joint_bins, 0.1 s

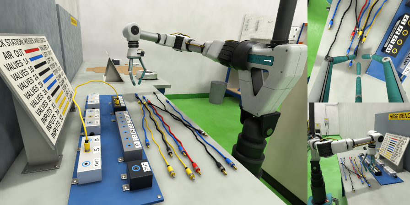R joints 118 76 -105 88 -81 100 -162, 487 -453 105, -7 7 -99, 99 -10 -8, 23, tips 0 -18 199, 15 9 199, -16 9 199. Torso joints 275. Base. Camera 682 523 354, -29 -89 -35, -96 29 6

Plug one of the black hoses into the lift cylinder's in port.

124 131 127 132 124 122 125 33 128 128 128 128 128 128 128 128 128 128 128 128 128
